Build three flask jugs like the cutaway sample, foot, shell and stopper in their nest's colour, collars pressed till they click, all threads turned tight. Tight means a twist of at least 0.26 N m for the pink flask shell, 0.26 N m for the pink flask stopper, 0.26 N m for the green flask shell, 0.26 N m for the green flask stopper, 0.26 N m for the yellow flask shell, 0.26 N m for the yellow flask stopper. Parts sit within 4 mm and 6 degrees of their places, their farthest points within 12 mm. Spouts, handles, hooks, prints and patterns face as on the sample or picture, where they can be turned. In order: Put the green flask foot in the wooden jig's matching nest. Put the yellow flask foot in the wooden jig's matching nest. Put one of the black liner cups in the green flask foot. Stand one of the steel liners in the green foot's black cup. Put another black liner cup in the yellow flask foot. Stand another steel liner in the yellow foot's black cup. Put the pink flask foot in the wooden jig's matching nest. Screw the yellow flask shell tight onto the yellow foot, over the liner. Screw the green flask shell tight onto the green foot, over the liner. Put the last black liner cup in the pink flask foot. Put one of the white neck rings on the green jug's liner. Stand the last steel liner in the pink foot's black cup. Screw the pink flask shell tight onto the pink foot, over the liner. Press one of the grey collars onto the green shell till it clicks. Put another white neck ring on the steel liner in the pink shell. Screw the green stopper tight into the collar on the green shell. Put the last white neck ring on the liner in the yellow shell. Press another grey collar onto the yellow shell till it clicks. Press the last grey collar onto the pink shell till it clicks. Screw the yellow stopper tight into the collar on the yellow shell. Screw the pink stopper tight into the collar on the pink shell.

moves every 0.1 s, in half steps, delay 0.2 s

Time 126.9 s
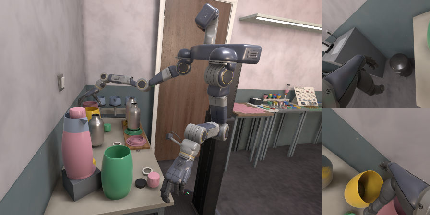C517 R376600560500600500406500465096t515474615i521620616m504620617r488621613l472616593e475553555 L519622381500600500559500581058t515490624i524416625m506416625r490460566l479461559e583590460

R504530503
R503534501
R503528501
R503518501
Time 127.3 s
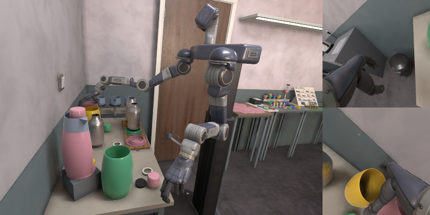C517 R376605561500600501406500465096t515474615i521620616m504620617r488621613l472616593e475554555 L519622381500600500559500581058t515490624i524416625m506416625r490460566l479461559e583590460

R503508498
hold
hold
Rt500503502i500495503m500495503r500496503l500495504
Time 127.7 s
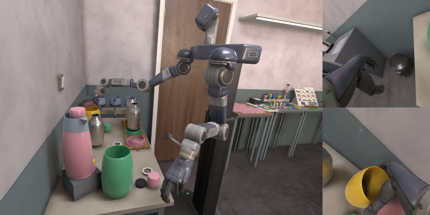C517 R376609561500600501406500465096t515474615i521620616m504620617r488621613l472616593e475554556 L519622381500600500559500581058t515490624i524416625m506416625r490460566l479461559e583590460

R503498501t500512507i500487508m500487508r500488508l500488509
Ri500487508m500487508r500488508l500489508
Rt500509505i500494503m500494503r500493504
Rt501502500i499494502m500500499r500494502
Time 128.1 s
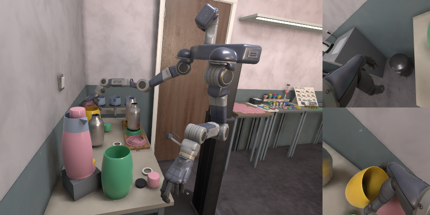C517 R376609561500600501406500465096t515480619i521613621m504613622r488614618l473606601e475554556 L519622381500600500559500581058t515490624i524416625m506416625r490460566l479461559e583590460

Ri499492502
Ri500493502m500499499
Rt499504500
hold
